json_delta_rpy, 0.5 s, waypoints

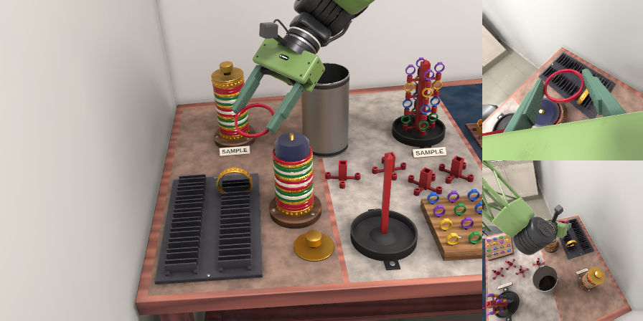R 977 -7 1061, 12 79 -60, 99 -4 14, 68. Base. Camera 464 584 1515, 56 -60 -57, -77 -63 -10

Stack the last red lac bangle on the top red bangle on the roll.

{"arm": {"position": {"x": -47.4, "y": -33.8, "z": -13.0}, "rotation": {"roll": 19.6, "pitch": 5.9, "yaw": -7.4}, "grip": 0.62}, "base": {"forward": 0.1, "left": 0.2, "turn_left": 0.0}}
